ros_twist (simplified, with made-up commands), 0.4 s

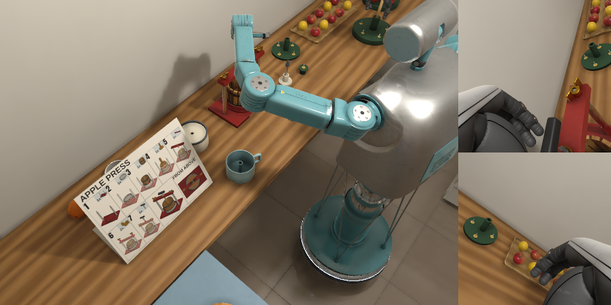R 450 -338 314, 0 0 -100, 100 -1 0, 70, tips 15 4 124, 21 89 125, 4 89 125. L 611 242 280, 0 0 -100, -88 48 0, 30, tips 18 -23 124, 21 -70 126, 4 -65 124. Base. Camera -332 970 1221, 49 -34 -80, -59 -81 -2

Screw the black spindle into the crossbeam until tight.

right_twist: {linear: {x: 0.000, y: 0.000, z: 0.000}, angular: {x: 0.00, y: 0.00, z: 0.00}}
right_gripper: {position: 0.071}
right_thumb: {thumb_x: 0.000, thumb_y: 0.000, thumb_z: 0.000}
right_index: {index_x: 0.000, index_y: 0.000, index_z: 0.000}
right_middle: {middle_x: 0.000, middle_y: 0.000, middle_z: 0.000}
left_twist: {linear: {x: -0.139, y: 0.008, z: 0.101}, angular: {x: 0.00, y: 0.00, z: 0.17}}
left_gripper: {position: 0.065}
left_thumb: {thumb_x: -0.004, thumb_y: 0.042, thumb_z: 0.000}
left_index: {index_x: 0.000, index_y: -0.042, index_z: -0.002}
left_middle: {middle_x: 0.000, middle_y: -0.052, middle_z: 0.001}
cmd_vel: {linear: {x: 0.000, y: 0.000}, angular: {z: 0.000}}
